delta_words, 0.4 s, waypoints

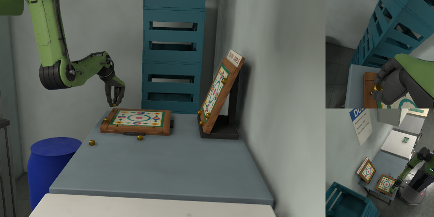R -200 379 1390, -2 100 0, 53 1 85, 13, tips 16 32 124, 24 60 125, 7 60 125, -11 43 56. Base. Camera 1283, 1 27 96, 100 -3 0

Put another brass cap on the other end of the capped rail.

R left 2 down 5 near 1 ccw 1 tipright 1 close 12t501513496i499493498m500494497r500500500 B500500500
